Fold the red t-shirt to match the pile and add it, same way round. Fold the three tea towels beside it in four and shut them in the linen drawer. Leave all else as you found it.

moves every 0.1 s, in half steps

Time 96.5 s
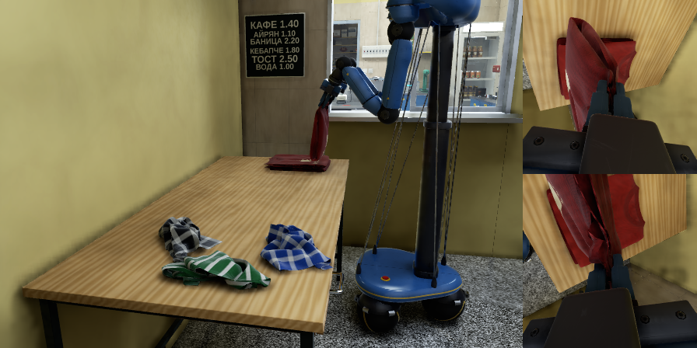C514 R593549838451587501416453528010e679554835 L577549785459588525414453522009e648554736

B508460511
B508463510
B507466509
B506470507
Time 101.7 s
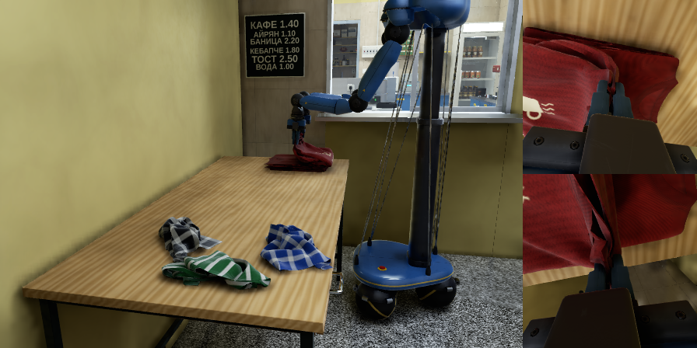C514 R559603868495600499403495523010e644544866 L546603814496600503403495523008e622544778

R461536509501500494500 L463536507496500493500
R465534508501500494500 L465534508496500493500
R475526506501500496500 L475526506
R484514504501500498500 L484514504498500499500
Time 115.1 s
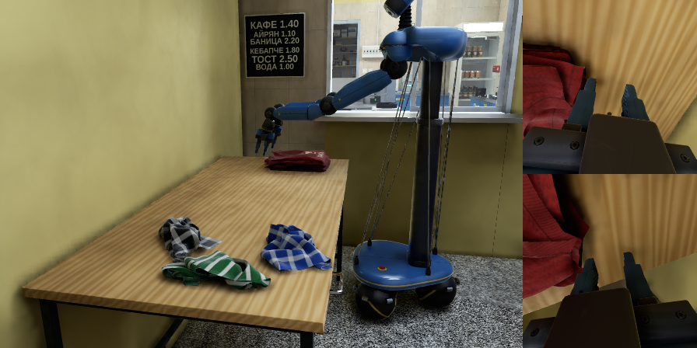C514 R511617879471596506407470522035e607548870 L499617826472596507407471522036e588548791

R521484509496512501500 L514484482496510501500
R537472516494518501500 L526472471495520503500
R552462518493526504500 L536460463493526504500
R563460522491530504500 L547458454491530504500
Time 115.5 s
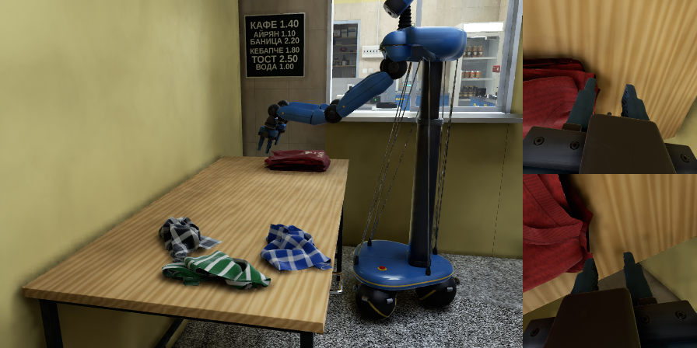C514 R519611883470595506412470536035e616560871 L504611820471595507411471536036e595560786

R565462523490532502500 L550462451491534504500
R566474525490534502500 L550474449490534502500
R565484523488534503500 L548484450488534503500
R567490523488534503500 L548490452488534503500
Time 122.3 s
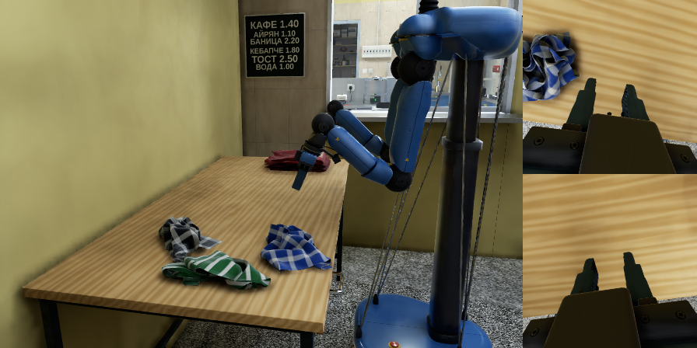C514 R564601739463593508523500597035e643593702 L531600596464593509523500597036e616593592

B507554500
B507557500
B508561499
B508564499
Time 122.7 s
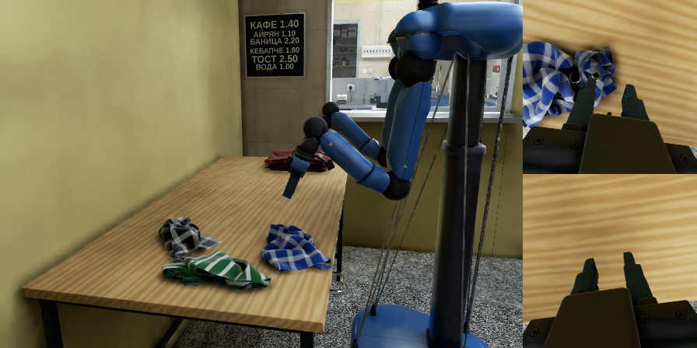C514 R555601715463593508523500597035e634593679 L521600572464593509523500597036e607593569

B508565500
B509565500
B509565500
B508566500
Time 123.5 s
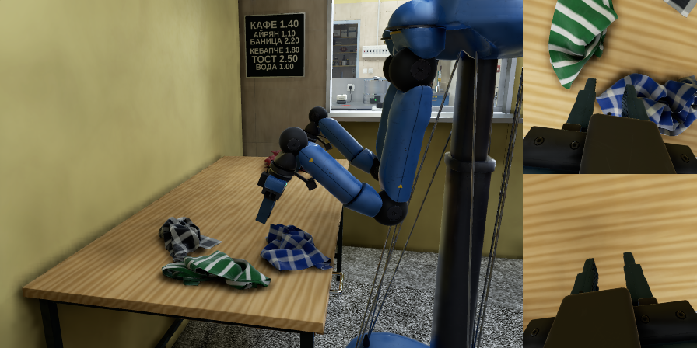C514 R535601661463593509523500597035e613593625 L501600518464593509523500597036e587593515

B507551499
B506547500
B505541500
B504535500
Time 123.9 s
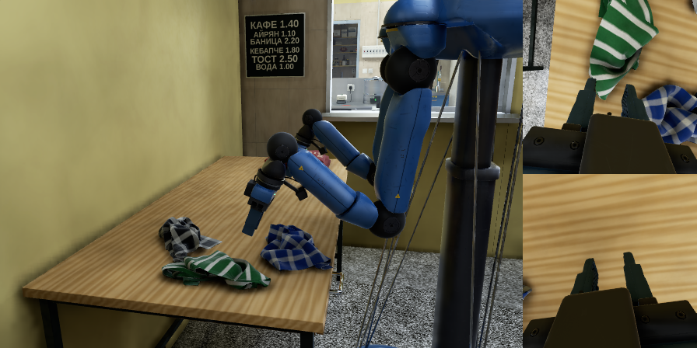C514 R527601641463593509523500597035e606593605 L493600498464593509523500597036e579593495

B504529500
B503523500
B502516500
B501509500
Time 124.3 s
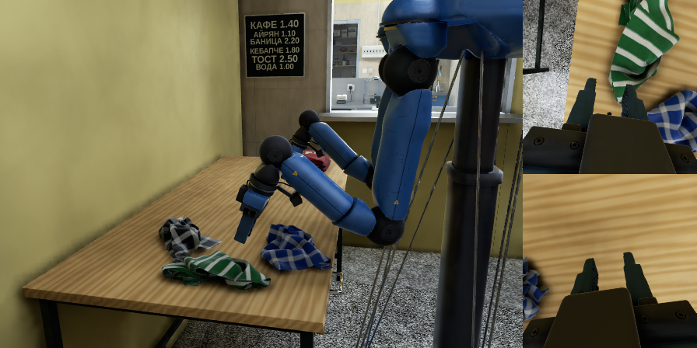C514 R523601631463593509523500597035e602593595 L489600488464593509523499597036e575593485

hold
hold
hold
hold
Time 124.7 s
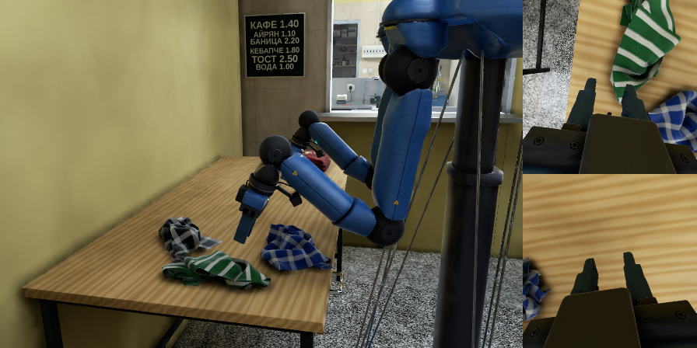C514 R523601631463593508523500597035e602593594 L489600488464593509523500597036e575593485

hold
hold
hold
hold
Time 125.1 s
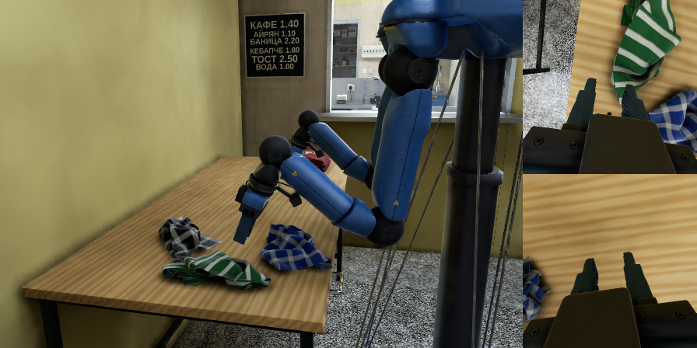C514 R523601631463593508523500597035e602593594 L489600488464593509523500597036e575593485

hold
E500505
E500522
E500541
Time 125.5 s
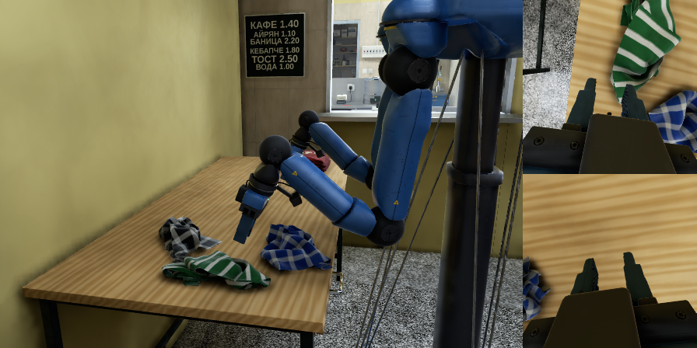C514 R523601631463593508523500597035e602593594 L489600488464593509523500597036e575593485

E500550
E500538
hold
hold
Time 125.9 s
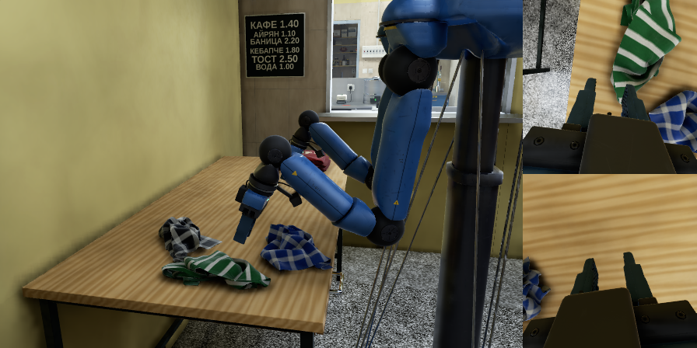C514 R523601631463593508523500597035e602593594 L489600488464593509523500597036e575593485

hold
hold
hold
hold
L511504512501496498496
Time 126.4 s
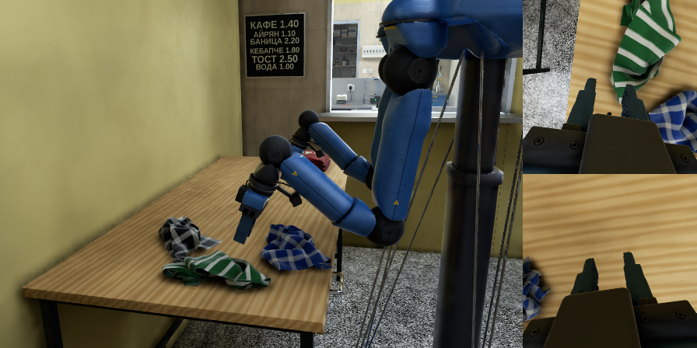C514 R523601631463593508523500597035e602593594 L489600488464593509522500597036e575593485

L523512527501490494500
L540524548501482487500
L554534563504476483500
L559540568506472480500
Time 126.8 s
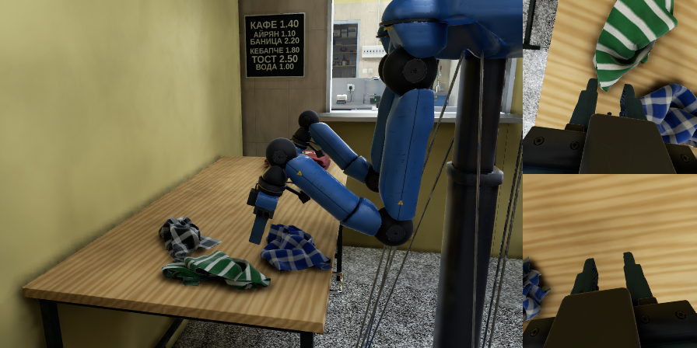C514 R523601631463593508523500597035e602593594 L499606499473596506507496600032e580593485

L554544563506472480500
L546546555504474481500
L540548546502476481500
L534550539500480482500
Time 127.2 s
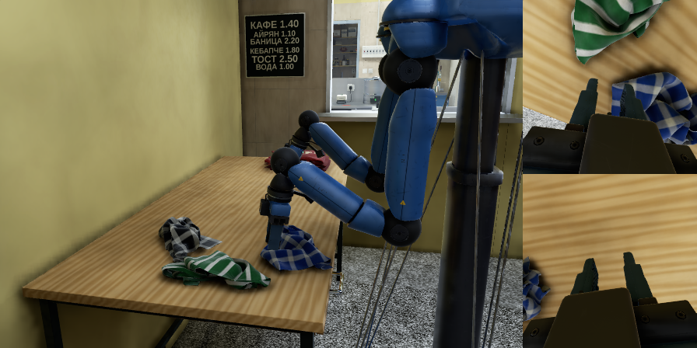C514 R523601631463593508523500597035e602593594 L509617511486599503487496599032e585593485

L531550536500482482500
L525550529498482484500
L520548522498484484500
L513536513499488488500
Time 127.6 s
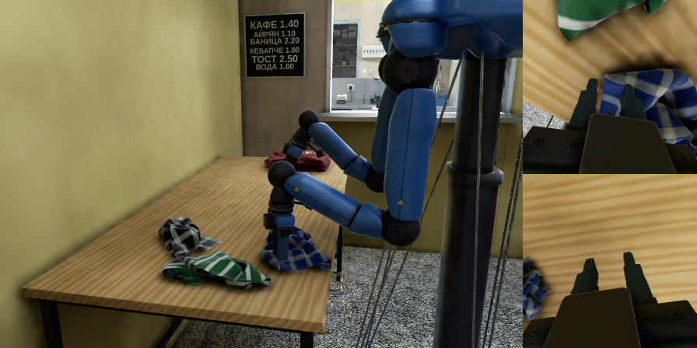C514 R523601631463593508523500597035e602593594 L514628517498600500474500597032e585593485

L508524506501494494500
L502512501501498498500
hold
L500498500
hold
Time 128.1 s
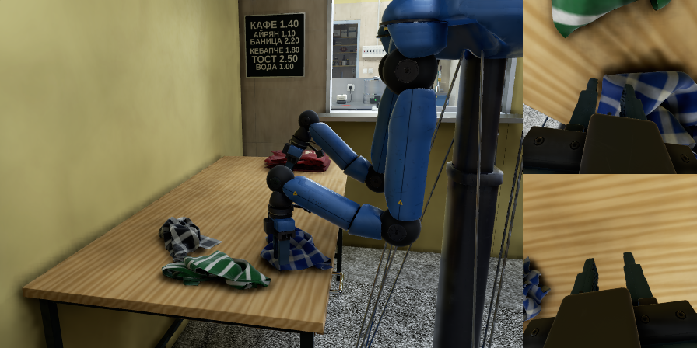C514 R523601631463593508523500597035e602593594 L515630517500600500472500596032e585593485

hold
L500504500
L500510500
L500518500
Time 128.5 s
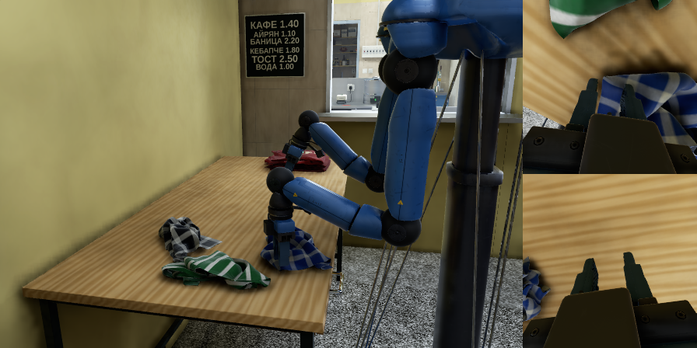C514 R523601631463593508523500597035e602593594 L515632517500600500472500596032e585593485

L500522500
L500526500
L498526500
L498518500
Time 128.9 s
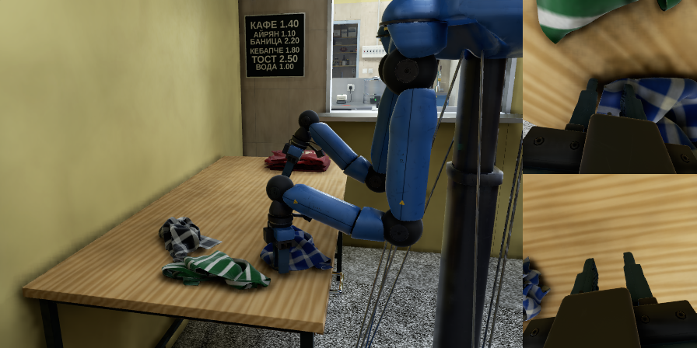C514 R523601631463593508523500597035e602593594 L514637517500600500472500596032e586593484

L500512500
hold
hold
hold
L500502500498500499497
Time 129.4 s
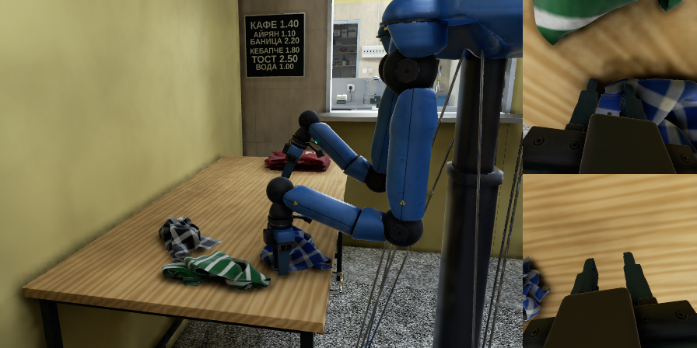C514 R523601631463593508523500597035e602593594 L514638517500600501472499596032e586593484

hold
L500504500500500500500
L502504500500500500497
hold
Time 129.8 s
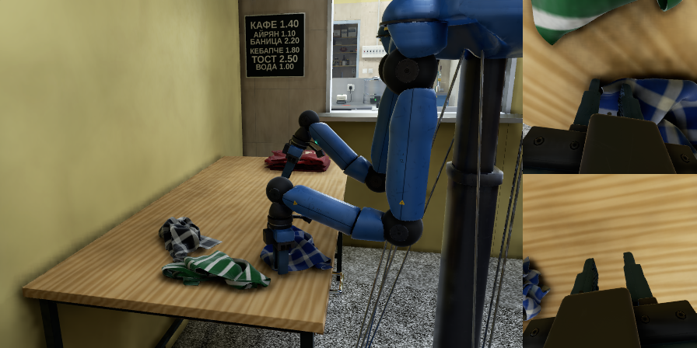C514 R523601631463593508523500597035e602593594 L514638518500600500472500596026e586593484

L501502498498500500497
hold
L500504498500500500497
hold
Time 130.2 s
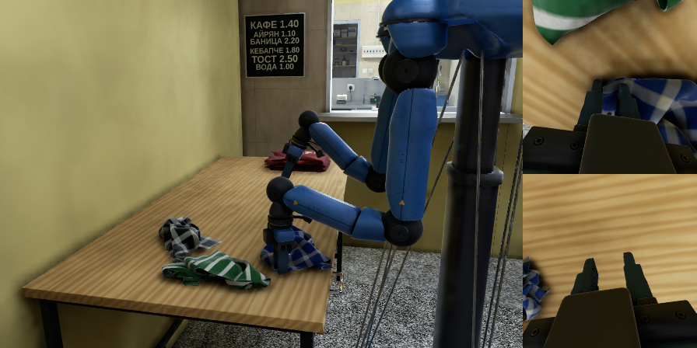C514 R523601631463593508523500597035e602593594 L514638517500600500472500596021e586593484

L501502498500500498497
hold
L500504500498500500497
hold
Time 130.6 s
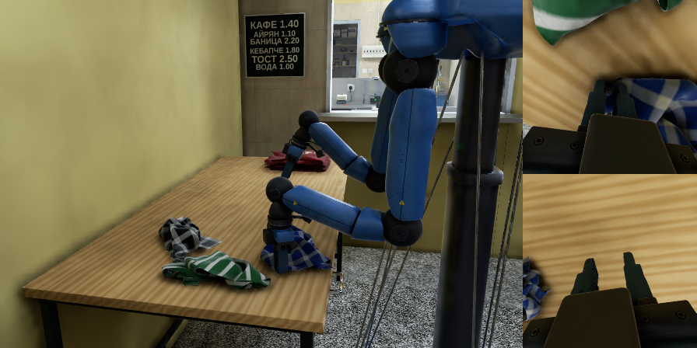C514 R523601631463593508523500597035e602593594 L514638517500600500472500596015e586593484

L501502498500500500497
hold
L500504500500500500497
hold
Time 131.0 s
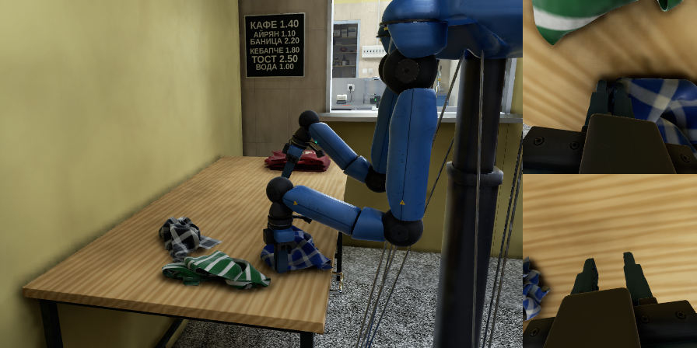C514 R523601631463593508523500597035e602593594 L514638517500600501472499596010e586593484

L501502498498500500497
hold
L500504500500500498497
hold
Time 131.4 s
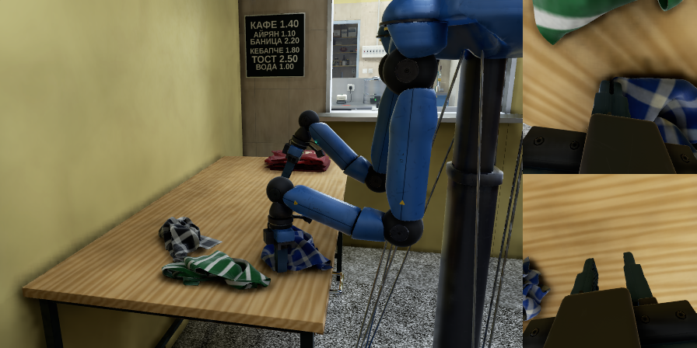C514 R523601631463593508523500597035e602593594 L514638517500600500472500596003e586593484

hold
hold
hold
L500504500500500500507
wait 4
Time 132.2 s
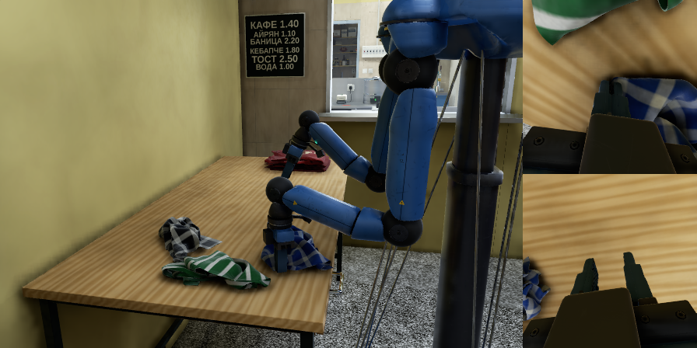C514 R523601631463593508523500597035e602593594 L514638517501600500472500596004e585593484

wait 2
L495496497499502502492
L488486495499504502500
L480472493501506504500
L471462491501510506500
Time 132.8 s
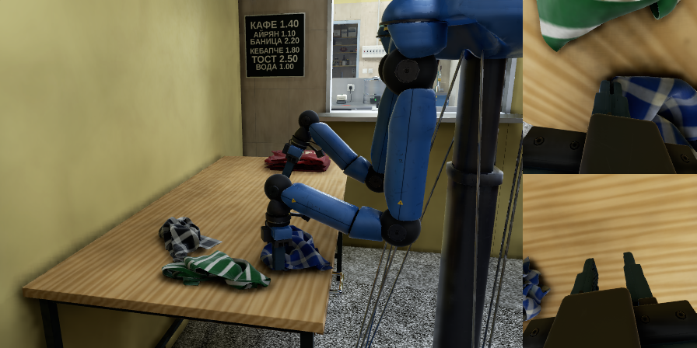C514 R523601631463593508523500597035e602593594 L512635516499600500475499597003e584593485

L467462489500516508500
L464466488500518510500
L471474491502514510500
L480484493502510508500
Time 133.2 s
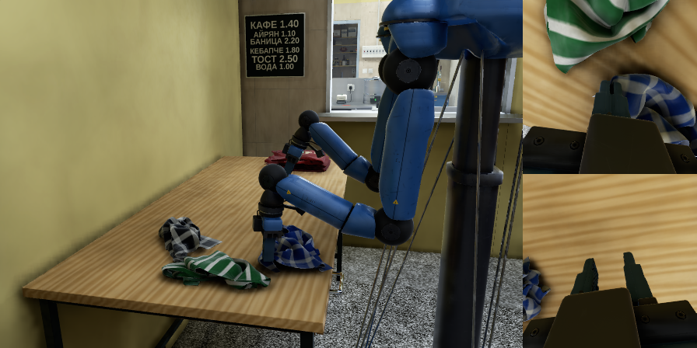C514 R523601631463593508523500597035e602593594 L505628514492600502486497599003e581593486

L489492496
hold
hold
hold
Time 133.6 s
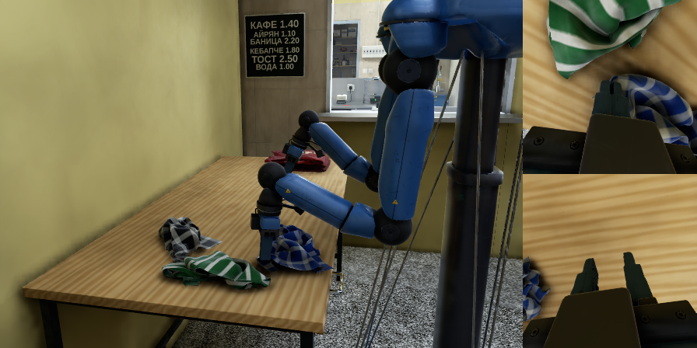C514 R523601631463593508523500597035e602593594 L503627514490600502488497599003e580593486

hold
R500494500 L502494500
R500482500e500482500 L502482500e502484500
R500470500e502466500 L500470500e502466500
R500460500e502458500 L500460500e500458500
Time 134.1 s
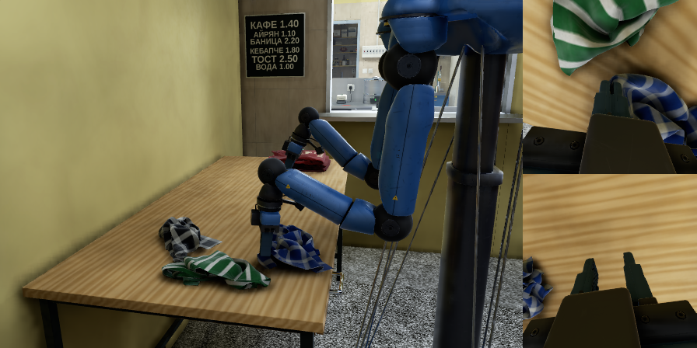C514 R523597631463593508523500597035e601589594 L503623514490600502488497599003e580590486

R502450500e497458503 L500452500e498458500
R502446500e495458503 L500448500e498458500
R500454500e498458500 L500454500e500458500
R498458500e498458500 L500456500e500458500
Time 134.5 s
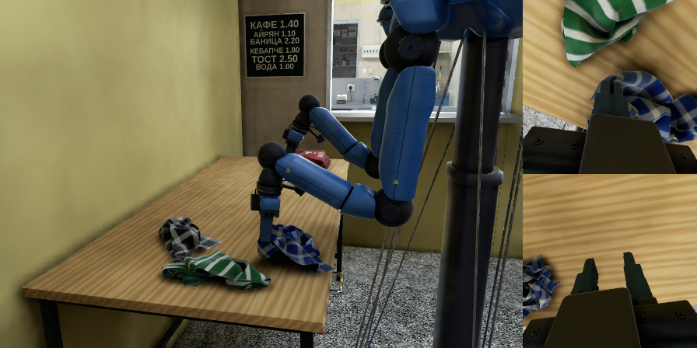C514 R523586631463593508523500597035e601580595 L503612514490599502488497599003e580580487

R500458500e500458500 L500458500e500458500
R500458500e500458500 L500458500e500458500
R500460500e502460500 L500460500e502460500
R500460500e502460500 L500460500e502460500
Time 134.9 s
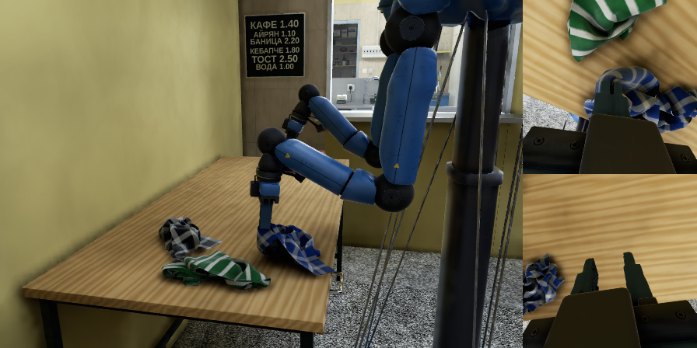C514 R523577631463593508523500597035e601570595 L503603514490600502488497599003e580571487

R500460500e500460500 L500460500e502460500
R500460500e500460500 L500458500e502460500
R500460500e500460500 L500458500e502460500
R502460500e502460500 L500460500e502460500
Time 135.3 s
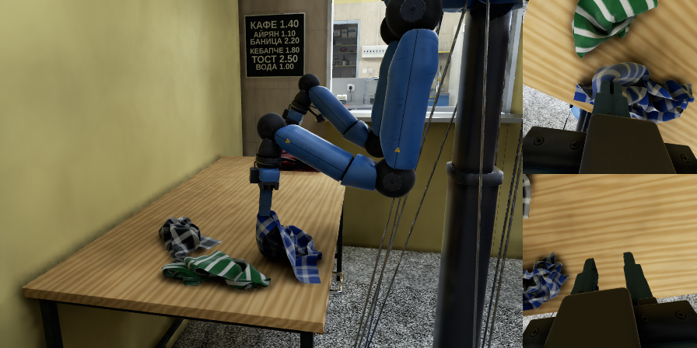C514 R523568631463593508523500597035e601561595 L503594514490599502488497599003e580562487

R502464500e503460497 L500466500e504460499
R500474500e509462496 L500474500e506460499
R500486500e505476497 L500486500e506476499
hold
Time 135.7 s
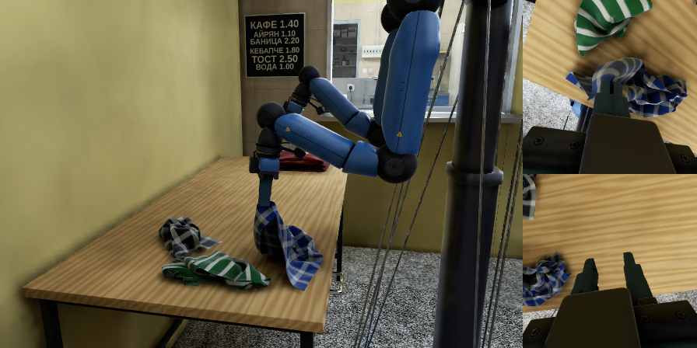C514 R523562631463593508523500597035e602554594 L503588514490599502488497599003e580554486

hold
hold
hold
hold
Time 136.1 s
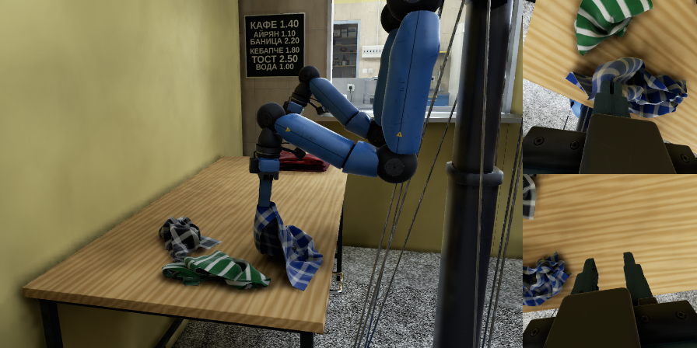C514 R523562631463593508523500597035e602554594 L503588514490599502488497599003e580554486

hold
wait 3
B500501499
B499502498
L500498502 B498503497
